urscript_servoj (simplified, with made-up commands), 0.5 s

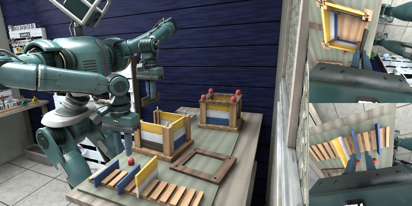R joints 97 59 -109 112 -92 77 -37, 420 -264 126, 1 0 -100, -100 0 -1, 26. L joints 116 23 -108 115 109 -74 -11, 355 44 224, 0 1 -100, -99 13 0, 7. Torso joints 293. Base. Camera 820 -773 451, -47 84 -27, 88 47 -6
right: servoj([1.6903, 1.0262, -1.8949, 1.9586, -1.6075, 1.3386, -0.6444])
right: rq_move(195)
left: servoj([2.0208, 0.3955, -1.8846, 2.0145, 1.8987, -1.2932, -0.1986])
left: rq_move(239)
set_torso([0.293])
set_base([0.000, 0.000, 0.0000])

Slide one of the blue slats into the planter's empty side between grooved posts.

right: servoj([1.6348, 1.1627, -2.0050, 2.1930, -1.7802, 1.2536, -0.5130])
left: servoj([2.0563, 0.7574, -1.9796, 2.1284, 1.8290, -1.3515, -0.4163])
left: rq_move(255)
set_base([0.000, 0.000, -0.0001])
